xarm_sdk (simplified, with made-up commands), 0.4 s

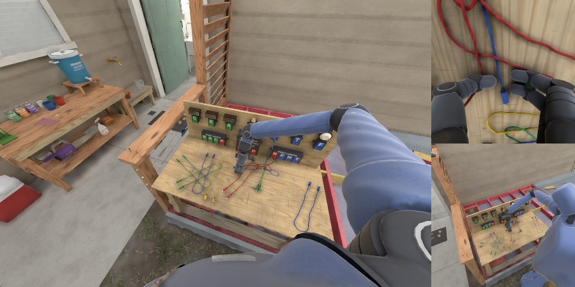R 698 -331 2, 1 1 -100, -82 57 0, 25, tips 0 -24 159, 15 23 160, -15 23 160. Camera 136 -25 913, 68 -15 -72, -21 -98 0
arm.set_servo_cartesian([697.7, -331.0, 2.4, 179.9, 0.8, -125.0])
arm.set_gripper_position(137)
arm.move_thumb(0.0, -24.1, 158.6)
arm.move_index(15.2, 22.8, 159.9)
arm.move_middle(-15.2, 23.0, 160.0)

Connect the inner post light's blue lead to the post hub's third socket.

arm.set_servo_cartesian([699.7, -327.1, 8.1, 179.8, 0.8, -121.5])
arm.set_gripper_position(133)
arm.move_thumb(0.0, -24.2, 158.7)
arm.move_index(15.2, 22.7, 159.9)
arm.move_middle(-15.2, 23.3, 160.4)
